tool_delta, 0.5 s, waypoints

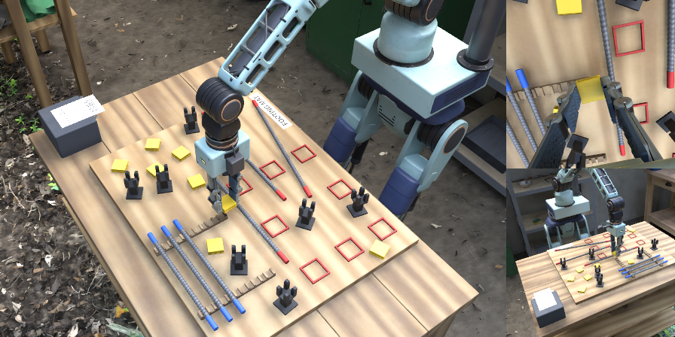R -57 965 801, 0 100 1, 78 -1 62, 33. Base. Camera 1893, 0 73 68, 100 0 0

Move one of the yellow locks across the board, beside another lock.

R540467524501500508469 B500500500
